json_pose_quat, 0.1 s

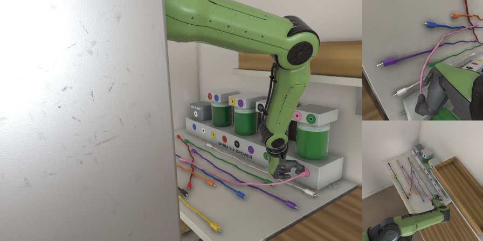R 92 -698 58, -32 -78 -54, 77 12 -63, 14, tips 17 26 106, 17 68 108, 7 43 75, -10 40 66. Base. Camera -416 31 508, 83 -49 -28, -53 -85 -6
{"arm": {"position": [0.092, -0.698, 0.058], "rotation": [0.081, 0.467, 0.742, -0.474], "gripper": 0.014, "thumb": [0.017, 0.026, 0.106], "index": [0.017, 0.068, 0.108], "middle": [0.007, 0.043, 0.075], "ring": [-0.010, 0.040, 0.066]}, "base": [0.000, 0.000, 0.000]}

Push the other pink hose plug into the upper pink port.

{"arm": {"position": [0.097, -0.652, 0.058], "rotation": [0.071, 0.418, 0.762, -0.491], "gripper": 0.015, "thumb": [0.017, 0.027, 0.106], "index": [0.017, 0.068, 0.107]}}
